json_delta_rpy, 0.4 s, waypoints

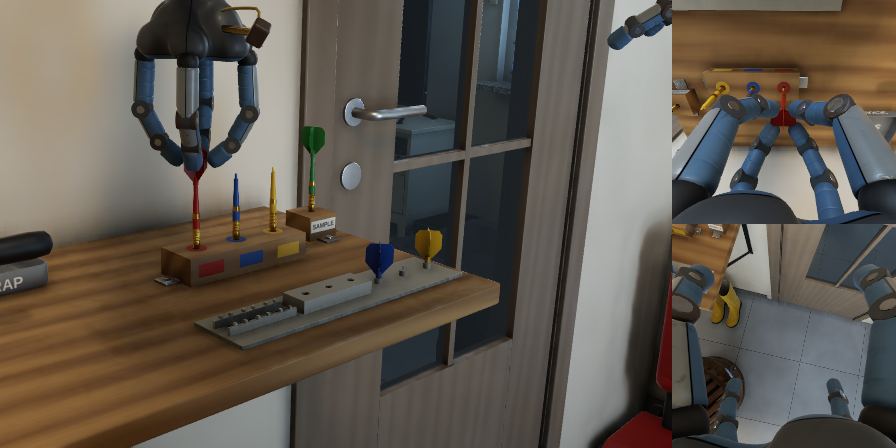R 591 -309 250, 56 31 -77, -5 -91 -40, 195, tips 0 -110 179, 109 0 179, 0 109 179, -109 0 179. L 719 290 152, 0 0 -100, -91 42 0, 24, tips 0 22 179, 22 0 178, 0 -22 179, -22 0 179. Base. Camera -262 566 363, 87 -41 -28, -41 -91 4

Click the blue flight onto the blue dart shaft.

{"right": {"position": {"x": 0.3, "y": -0.4, "z": -0.6}, "thumb": {"thumb_x": 0.0, "thumb_y": 0.1, "thumb_z": 0.0}, "middle": {"middle_x": 0.0, "middle_y": -0.1, "middle_z": 0.0}}, "left": {"position": {"x": -8.5, "y": -15.6, "z": 28.1}, "rotation": {"roll": -0.2, "pitch": -0.3, "yaw": -0.1}, "grip": 0.05, "thumb": {"thumb_x": 0.0, "thumb_y": -8.5, "thumb_z": -3.2}, "index": {"index_x": -10.5, "index_y": 0.0, "index_z": -4.5}, "middle": {"middle_x": 0.0, "middle_y": 11.0, "middle_z": -4.5}, "ring": {"ring_x": 11.0, "ring_y": 0.0, "ring_z": -4.5}}, "base": {"forward": -0.1, "left": 0.6, "turn_left": 0.0}}
